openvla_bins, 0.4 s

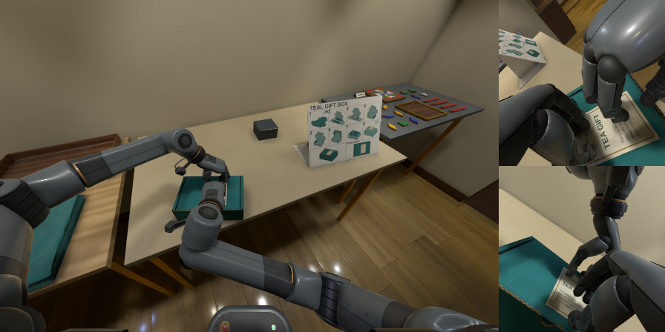R -122 116 579, -1 42 91, -3 -91 42, 20, tips 17 27 123, 25 63 124, 6 63 125, -14 63 121. L -129 68 646, -12 71 69, -97 6 -23, 21, tips 17 -28 124, 25 -64 125, 6 -67 125, -14 -66 121. Base. Head 0 45. Camera 1380, 0 -71 -70

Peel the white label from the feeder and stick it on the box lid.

128 128 128 128 128 128 43 128 128 128 128 128 128 128 128 128 128 128 128 128 128 128 128 128 128 87 128 128 128 128 127 128 128 128 128 128 128 128 128 128 128 128 128
